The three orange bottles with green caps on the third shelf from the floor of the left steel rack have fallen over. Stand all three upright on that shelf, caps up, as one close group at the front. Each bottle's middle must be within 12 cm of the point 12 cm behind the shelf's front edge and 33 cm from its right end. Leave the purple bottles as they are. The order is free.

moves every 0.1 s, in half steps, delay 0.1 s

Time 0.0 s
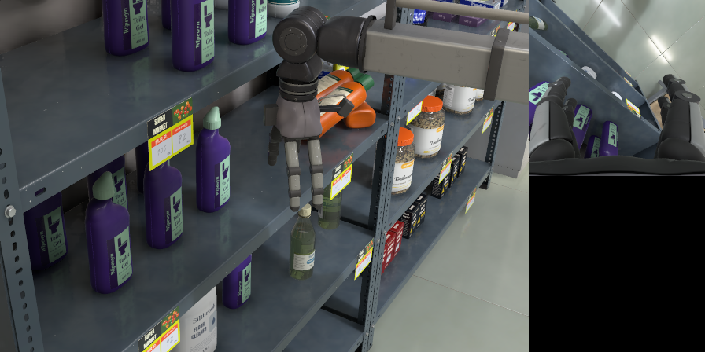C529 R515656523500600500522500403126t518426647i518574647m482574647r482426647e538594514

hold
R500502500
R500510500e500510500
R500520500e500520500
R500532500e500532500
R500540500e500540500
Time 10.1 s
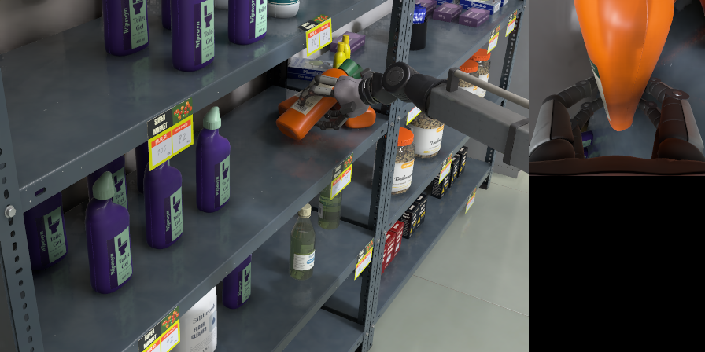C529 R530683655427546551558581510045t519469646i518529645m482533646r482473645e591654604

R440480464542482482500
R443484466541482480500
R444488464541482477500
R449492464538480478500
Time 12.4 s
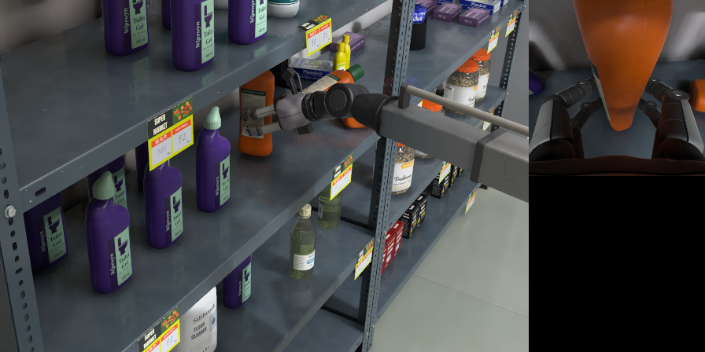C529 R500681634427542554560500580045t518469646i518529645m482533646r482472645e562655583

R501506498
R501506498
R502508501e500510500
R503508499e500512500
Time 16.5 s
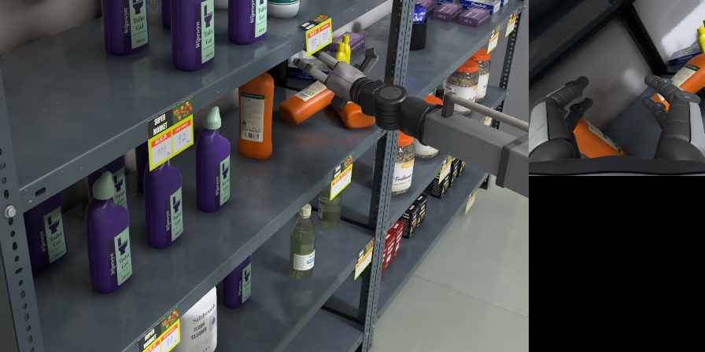C529 R533655652447497585565563542079t519452646i518548647m482548646r482453647e582657581

R526514556482526520500i500501500m500501500
R525518553479526520500i500501500
R522526551479524518500i500501500m500501500
R521532548477524517500t500499500i500502500m500502500r500499500
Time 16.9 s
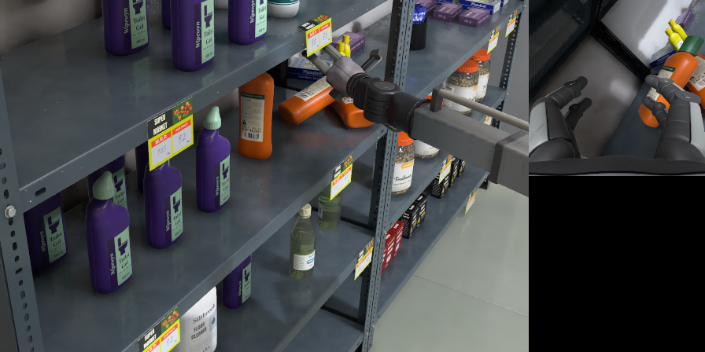C529 R539659664464504593561577521082t519451646i518549647m482548646r482451647e578657588

R518538545475524516500
R518542542473524515500t500499500r500498500
R512548539472522514500
R509548533473520512500t500499500i500501500m500501500
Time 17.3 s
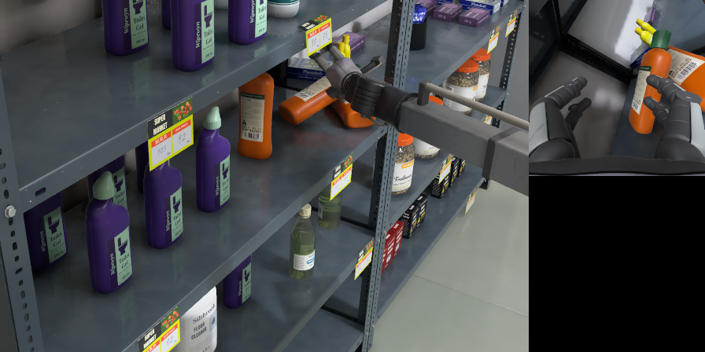C529 R542667672476516596554584500084t519450646i518550647m482550646r482450647e574657593

R506546526475518509500
R504538518478514506500
R501524510486508504500
hold
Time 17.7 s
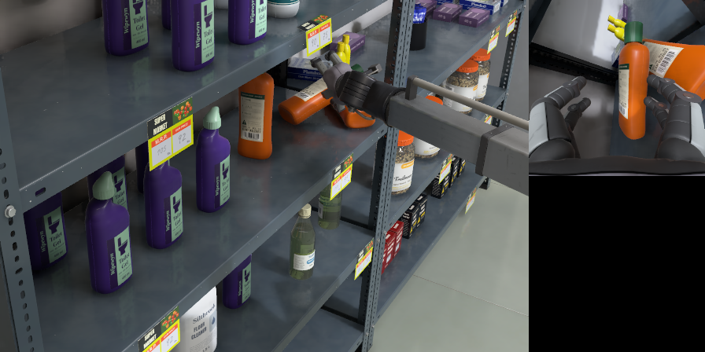C529 R544676676486530594548586480085t519449646i518551647m482550646r482450647e569657599

hold
hold
R500496500
R500482500e500482500
R500464500e500466500
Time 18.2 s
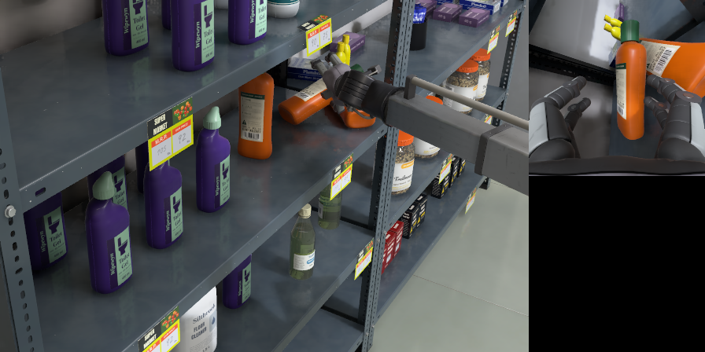C529 R544676677486531594547585479085t519449646i518551647m482550646r482450647e569657600

R500454500e500456500
R500456500e500458500
R500470500e500470500
hold
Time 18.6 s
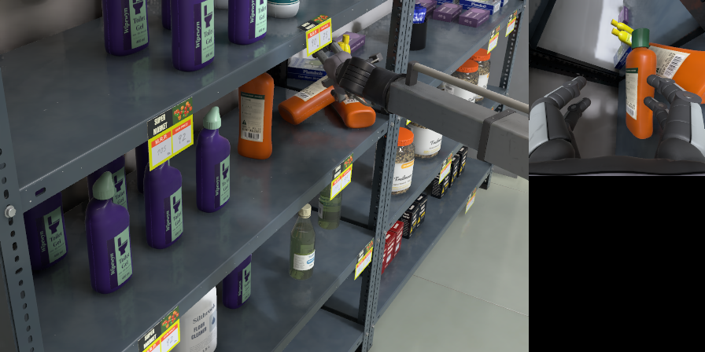C529 R544667677486531594547585479085t519449646i518551647m482550646r482449647e569647600

hold
hold
hold
R499508506497504494500m500501500
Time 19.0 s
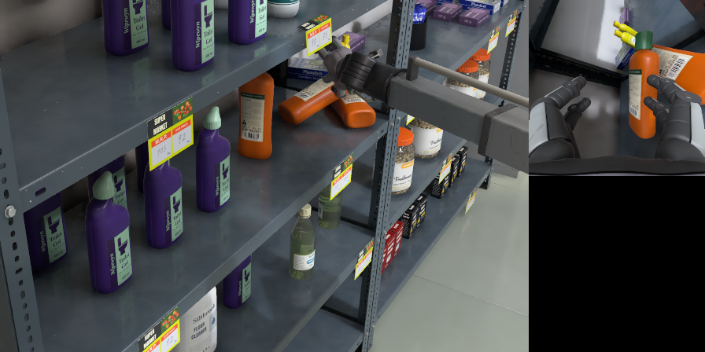C529 R544667677486531594547585479085t519449646i518551647m482550646r482449647e569647600

R498516512492508486500t500497500i500503500m500503500r500497500
R493526517488512480500
R492530518484514475500
R491532520483516472500
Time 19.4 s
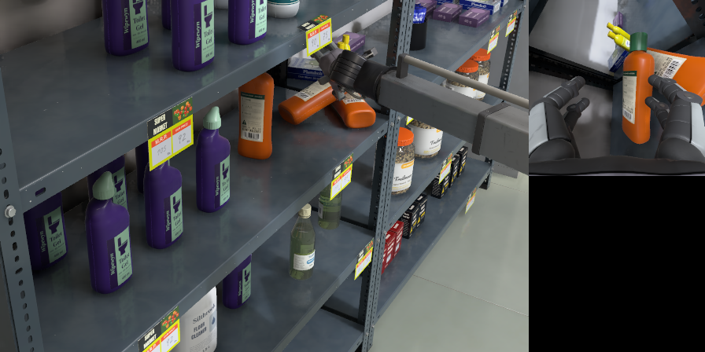C529 R543671680498539592556577469091t519447646i518553647m482553647r482447647e561647604

R492532518481514473500
R491532516480514475500
R491530516480514475500
R490528517480514479500
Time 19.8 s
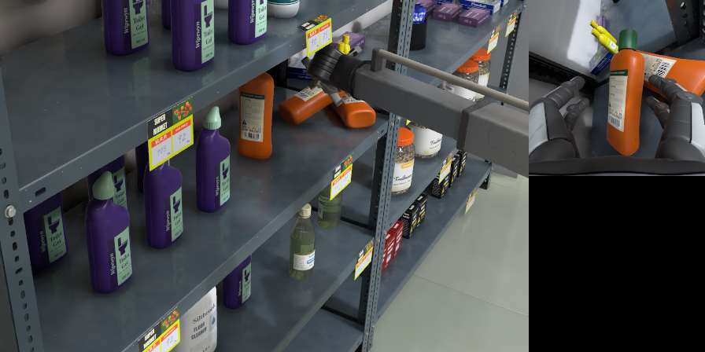C529 R542677683513549586564563455091t519447646i518553647m482553646r482447647e553647610

R490526517480512482500
R492524518479512484500
R493522517481512485500
R491520516482512487500
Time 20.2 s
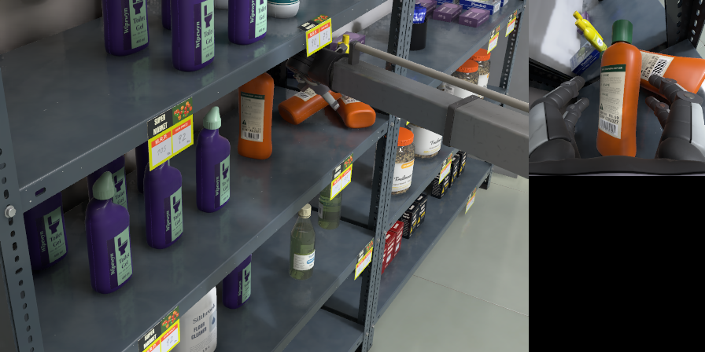C529 R541683686528558576567545441091t519447646i518553647m482553646r482447647e540647621

R490520513483512490500
R492518509483512493500
R493516508485510494500
R493514505485508494500
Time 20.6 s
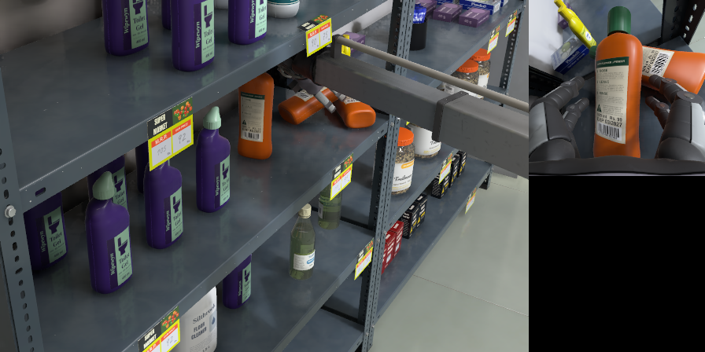C529 R540687688537564567564535432091t519447646i518553647m482553646r482447647e534647627

R493514505485510494500
R492512502485510494500
R492512502485508494500t500505500i500497500m500497500r500503500
R493510501485508494500t500507500i500495500m500495500r500505500
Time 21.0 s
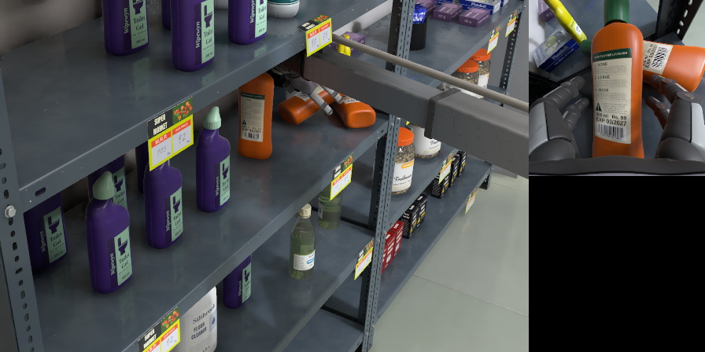C529 R538690688545569557561523424089t519448646i518553647m482553646r482447647e527647635

R496508500487508495500m500495500r500505500
Rt500502500i500495500m500495500r500505500
R498502499i500495500m500495500r500505500
Rt500501500m500496500r500504500
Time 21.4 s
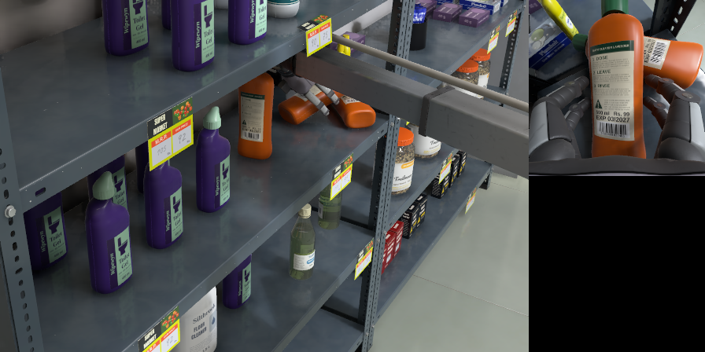C529 R537691688548571551558517421078t519453646i518547647m482546646r482454647e525647638

Rt500502500i500495500m500495500r500505500
Rt500503500i500495500m500495500r500505500
Rt500504500i500495500m500495500r500505500
Rt500505500i500501500m500495500r500505500
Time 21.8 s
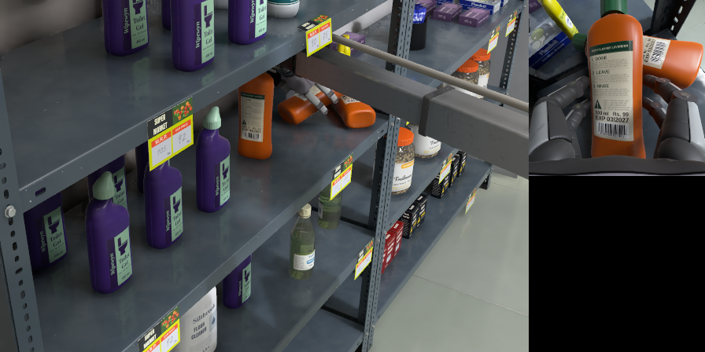C529 R537691688548571551558517421073t519455646i518543647m482542646r482458647e525647638

Rt500500501i500501500m500495500r500501500
Rt500501500i500499500m500499500
Rt500511499i500482498m500485498r500515498
Rt500523496i500467494m500470493r500532493
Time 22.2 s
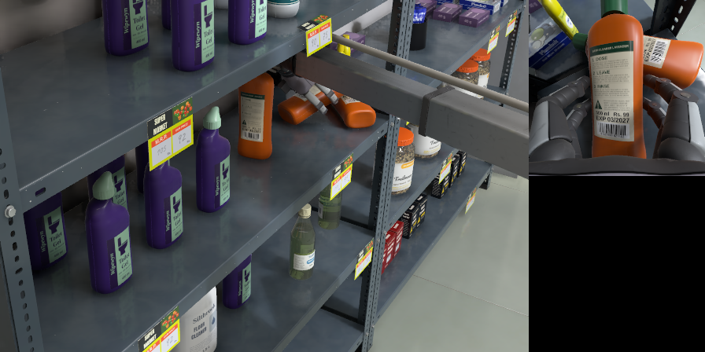C529 R537691688548571551559517421070t519457647i518543647m482538646r482460647e524647638

Rt500531493i500457488m500460487r500542487
hold
hold
hold
